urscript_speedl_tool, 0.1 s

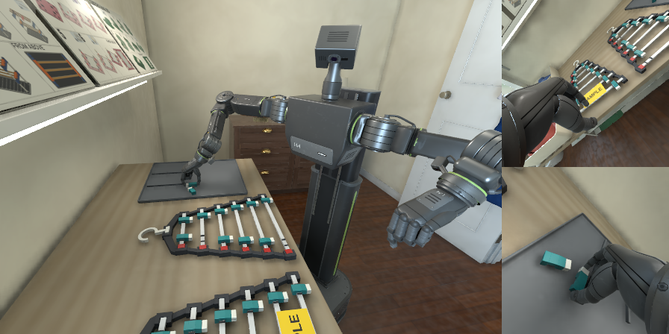R -247 502 884, 0 100 0, -97 0 -24, 30, tips 13 9 105, 12 67 106, 6 37 62, -9 34 55, -18 33 50. L 299 300 330, 0 100 0, 99 0 16, 14, tips 12 -21 105, 13 -58 105, 6 -36 62, -8 -34 55, -18 -33 50. Base. Camera 523, 2 42 91, 100 -4 0

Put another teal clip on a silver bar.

speedl(in_tool([0.000, 0.000, 0.000, 0.00, 0.00, 0.00]), a=5) # right
rq_move(212) # right
set_thumb([0.010, 0.057, 0.000]) # right
set_index([0.010, -0.063, 0.000]) # right
set_middle([0.000, 0.000, -0.021]) # right
set_ring([0.000, 0.000, -0.021]) # right
set_little([-0.006, 0.010, -0.016]) # right
speedl(in_tool([0.000, 0.000, 0.000, 0.00, 0.00, 0.00]), a=5) # left
rq_move(212) # left
set_thumb([0.000, 0.000, 0.000]) # left
set_index([0.000, 0.000, 0.000]) # left
set_middle([0.000, 0.000, 0.000]) # left
set_ring([0.000, 0.000, 0.000]) # left
set_little([0.000, 0.000, 0.000]) # left
set_base([0.000, 0.000, 0.00])
